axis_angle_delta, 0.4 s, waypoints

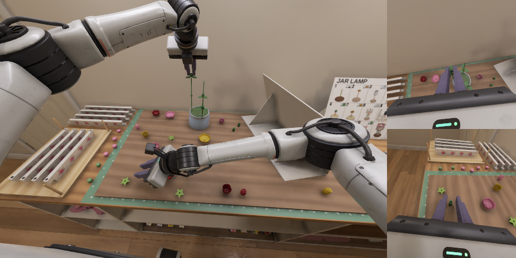R 366 250 55, 9 76 -64, 99 -12 0, 27. L 721 107 308, 64 4 -76, 6 -100 0, 12. Base. Camera 151 12 518, 71 11 -69, 15 -99 0

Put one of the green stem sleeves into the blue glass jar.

right position: 0.0 0.3 -1.9; rotation: 0.26 -0.90 -0.34 0.1
left position: 0.0 0.0 -0.7; gripper: 0.8
base: 0.0 0.0 0.0
